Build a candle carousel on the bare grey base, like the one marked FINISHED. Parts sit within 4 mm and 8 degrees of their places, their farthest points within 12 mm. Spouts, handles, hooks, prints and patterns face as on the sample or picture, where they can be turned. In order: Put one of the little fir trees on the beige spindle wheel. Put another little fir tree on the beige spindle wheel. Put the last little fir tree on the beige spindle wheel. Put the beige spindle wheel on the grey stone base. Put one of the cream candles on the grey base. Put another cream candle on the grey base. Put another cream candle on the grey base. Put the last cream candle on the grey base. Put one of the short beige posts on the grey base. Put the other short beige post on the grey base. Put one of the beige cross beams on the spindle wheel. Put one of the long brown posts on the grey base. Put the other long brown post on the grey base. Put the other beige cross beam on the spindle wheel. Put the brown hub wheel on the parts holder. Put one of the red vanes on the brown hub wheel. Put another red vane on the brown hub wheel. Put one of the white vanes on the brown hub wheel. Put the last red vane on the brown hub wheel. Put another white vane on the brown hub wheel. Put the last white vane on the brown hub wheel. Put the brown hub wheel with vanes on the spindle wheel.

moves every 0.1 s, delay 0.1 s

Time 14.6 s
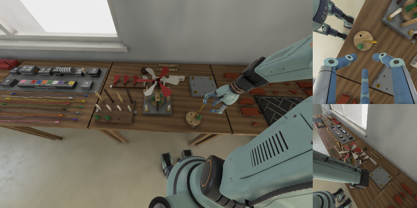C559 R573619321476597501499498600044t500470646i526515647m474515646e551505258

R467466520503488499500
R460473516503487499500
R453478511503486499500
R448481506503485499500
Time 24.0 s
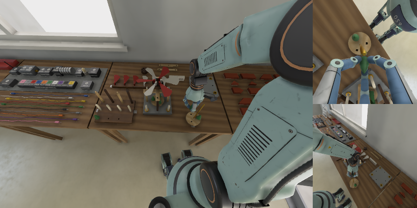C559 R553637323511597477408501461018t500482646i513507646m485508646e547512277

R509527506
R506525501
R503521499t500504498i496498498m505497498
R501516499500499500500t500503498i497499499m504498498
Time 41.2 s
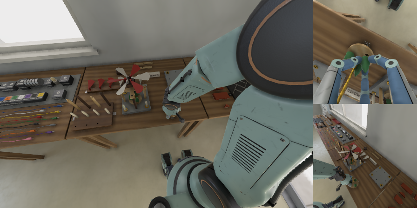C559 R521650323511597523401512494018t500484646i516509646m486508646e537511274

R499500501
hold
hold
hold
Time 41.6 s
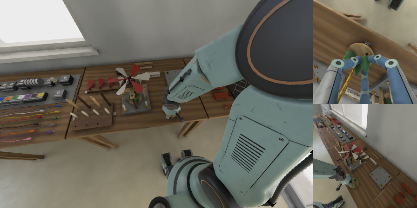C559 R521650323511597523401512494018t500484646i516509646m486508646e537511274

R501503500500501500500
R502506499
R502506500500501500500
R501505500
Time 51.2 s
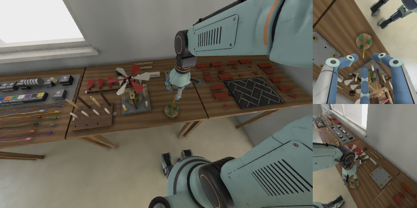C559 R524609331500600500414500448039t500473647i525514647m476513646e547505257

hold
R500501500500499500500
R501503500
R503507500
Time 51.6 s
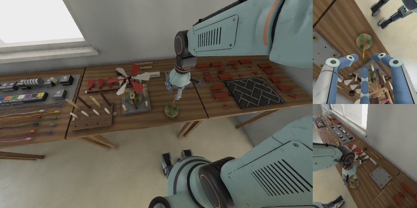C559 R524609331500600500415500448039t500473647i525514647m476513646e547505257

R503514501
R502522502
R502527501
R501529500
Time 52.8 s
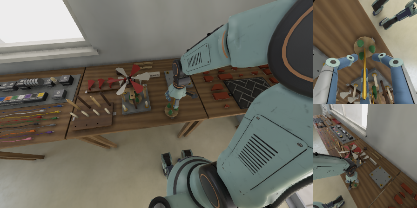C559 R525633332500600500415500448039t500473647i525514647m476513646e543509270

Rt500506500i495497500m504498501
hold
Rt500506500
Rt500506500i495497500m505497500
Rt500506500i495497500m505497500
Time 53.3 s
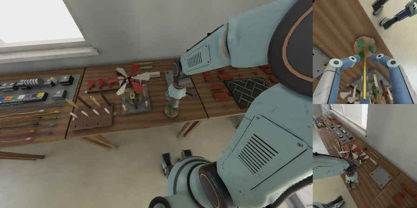C559 R525633332500600500415500448028t500480647i519511647m480511647e543509270

Rt500506500i495497500m506497500
Rt500506500i495497500m506497500
Rt500506500i495497500m506497500
Rt500505499i495497499m506497499
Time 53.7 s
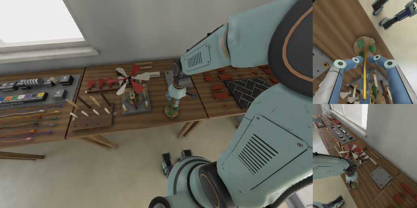C559 R525632332500600500415500448013t500487647i514508647m487508647e543509270

Ri495497499m505497499
Rt500504498i495497497m505497497
Rt500508496i491495495m510494494
Rt500509496i490494494m511494493
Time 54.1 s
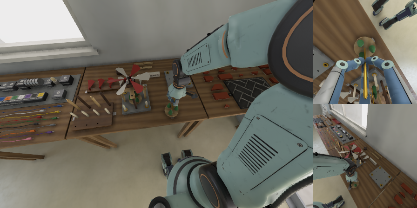C559 R525633332500600500415500448003t500491646i509505645m492505646e543509270

Ri491495495
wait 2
Rt500506497i493496496m508495496
Rt500505497m507496496
Ri494497497m506496497
Rt500504498
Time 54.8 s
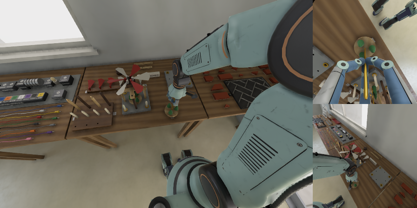C559 R525633332500600500415500448002t500492646i508505645m492505646e543509270

Ri495498498m505496497
hold
Rm505497497
Rt500504498i496497497
hold
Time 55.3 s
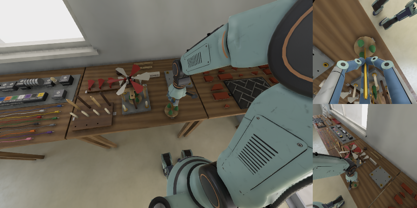C559 R525633332500600500415500448002t500492646i508505646m492505646e543509270

R500498500
R500496500i496498498
R500495501
R501494502
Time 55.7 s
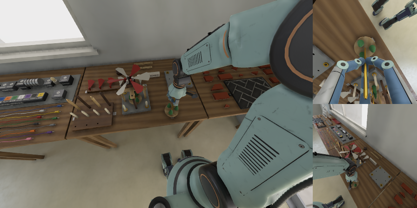C559 R525631332500600500415500448002t500492646i509505645m492505646e543509270

R501492506
R502490510
R504490516i494497497
R506491523t500505497i493497496m506496496
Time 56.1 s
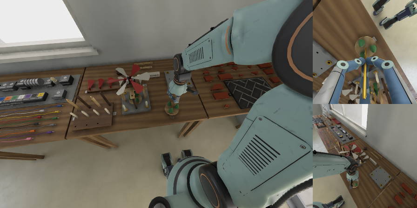C559 R526628335500600500415500448002t500492646i509505645m492505646e544509270

R507492531500499500500t500506497i492496496m507496496
R508492537i493496496
R510493543
R511494548
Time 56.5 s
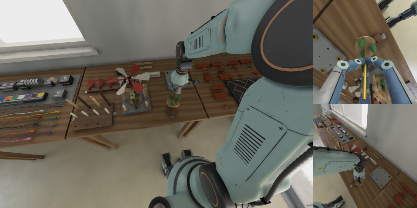C559 R530624352500600500415500447002t500492646i508505645m492505646e543513280

R511495551500499500500
R511496552
R512497553501499499500
R513497553
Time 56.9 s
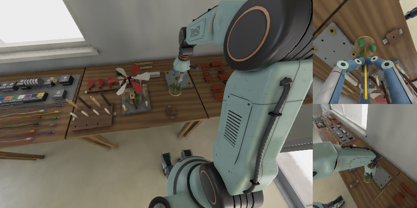C559 R535623374500600499416500446002t500492646i508505645m492505646e544523295

R512497551501499500500
R512497550
R511497545501499500500
R510497541
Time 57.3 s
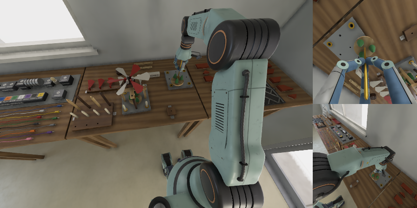C559 R540622395500600499417500445002t500492646i508505645m492505646e545538311

R508498534
R507500527
R505501520501499500500
R503502513
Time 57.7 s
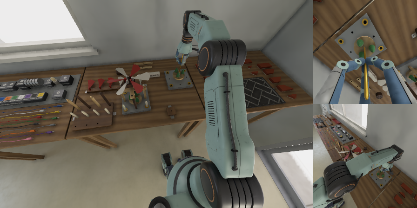C559 R543622406500600499417500444002t500492646i508505645m492505646e546550319

R501502507
R501502503
hold
R500500501
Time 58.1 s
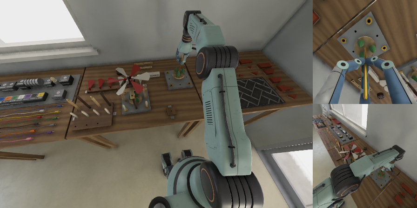C559 R544624409500600500417500444002t500492646i508505645m492505646e547557322

hold
R500500500
hold
hold
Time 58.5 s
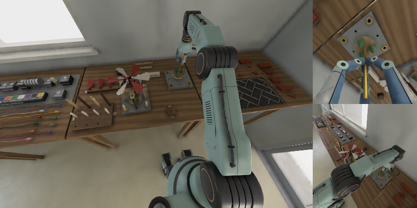C559 R544624409500600500417500444002t500492646i508505645m492505646e547557322

hold
hold
R500500500
R500501500
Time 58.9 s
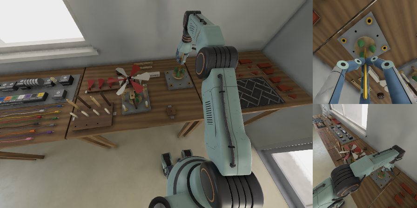C559 R544624410500600500417500444002t500492646i508505645m492505646e547557322

R500502500
R501503500500501500500
R501504500
R501505500
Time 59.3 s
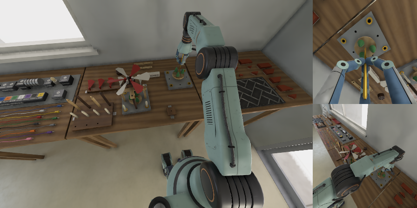C559 R544625410500600500417500445002t500492646i508505645m492505646e547557322

R501505500
R501504500
R501504500
R501503500500501500500
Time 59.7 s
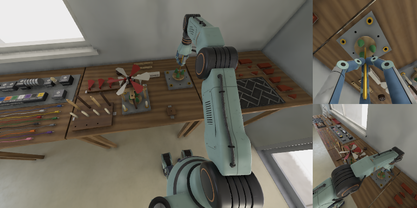C559 R545628410500600500417500445002t500492646i508505645m492505646e547558322

R500502500
R500501500
hold
R500500500
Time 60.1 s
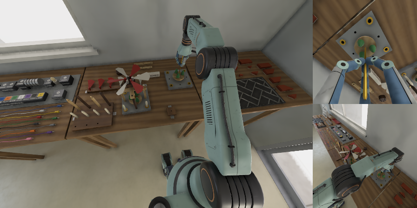C559 R545628410500600500416500445002t500492646i508505645m492505646e547558322

hold
hold
hold
R500501500
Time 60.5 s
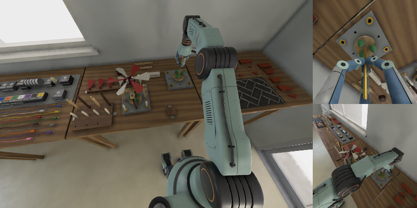C559 R545628410500600500416500445002t500492646i508505645m492505646e547558323

R500502500t500506497i493497496
R500503500
R501504500
hold
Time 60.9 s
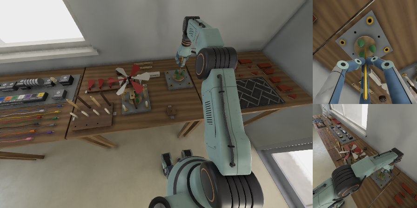C559 R545630410500600500416500445002t500492646i508505645m492505646e547558323

R500501500
hold
hold
R500502499
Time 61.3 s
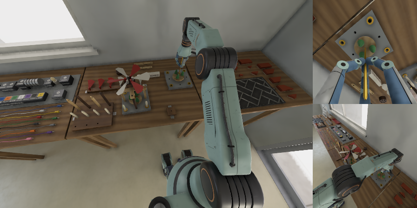C559 R545630410500600500416500445002t500492646i508505645m492505646e547558323

R501504499
R501504499
R501503499
hold
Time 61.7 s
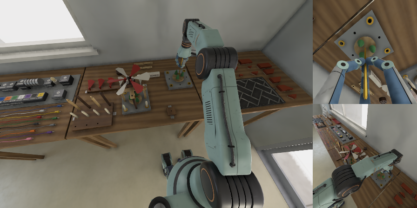C559 R545632409500600500416500445002t500492646i508505645m492505646e547558323

R500500500
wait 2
R500501500t500505497i495498497m506498497
Rt500502499i498499499m502499499
R500500500t500499500i501500500m499500500
Rt500496500i503501500m497501500
Rt500495500i504502500m496502500
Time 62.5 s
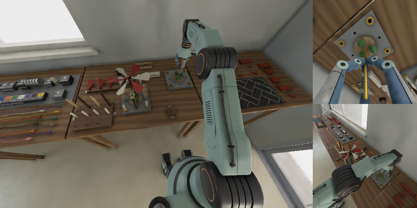C559 R545632409500600500416500445005t500491646i510506645m491506646e547558323

Rt500492500i506504500m494503500
Rt500494501i504502501m496502501
hold
hold
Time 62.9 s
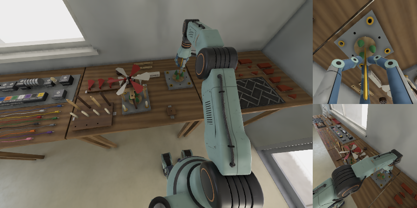C559 R545632409500600500416500445018t500483646i515509647m485508647e547558323

Ri500500501m499500500
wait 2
R500494500t500488500i510506500m489506500
R500487499t500487500i511506500m489507500
R500479499i510506500
R500473500
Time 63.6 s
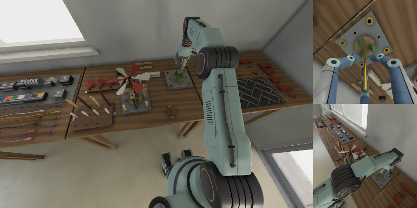C559 R545627409500600500416500445040t500471647i524514647m476514647e547557322

R500470500m498501500
R500472500
R500474500
R499477499
